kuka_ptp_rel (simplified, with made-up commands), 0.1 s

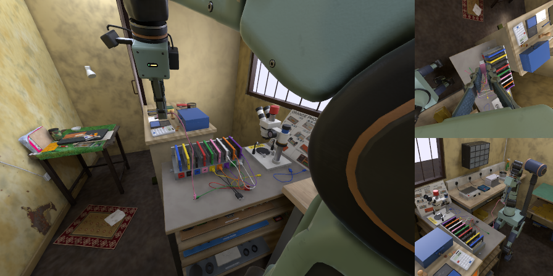R joints -28 -8 -6 76 -9 89 -64, 425 109 1268, 41 1 -91, 91 -10 41, 15. Torso joints 227. Base. Camera 6 107 1391, 83 -27 -48, -31 -95 0

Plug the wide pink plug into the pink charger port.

GRIP(0.1)
